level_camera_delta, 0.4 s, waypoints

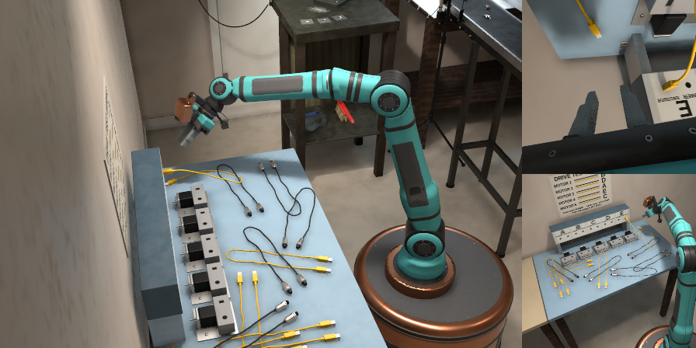R -316 1110 1721, -68 66 -33, 45 2 -89, 32. Base. Camera 1283, -2 59 81, 100 4 0

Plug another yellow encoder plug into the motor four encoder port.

R481630517493479506500 B500500500
